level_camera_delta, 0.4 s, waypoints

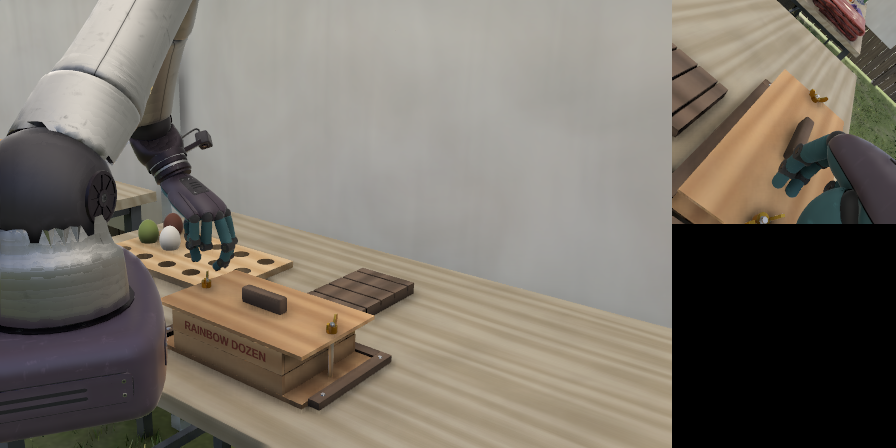R -193 388 1061, 0 100 0, 83 0 -55, 38, tips 15 21 125, 23 73 126, 6 73 125, -10 40 66, -21 39 60. Base. Camera 515, 1 29 96, 100 -3 0

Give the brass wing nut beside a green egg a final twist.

R499434487501439500522t500489500i500512500m500511500l500500500 B500500500
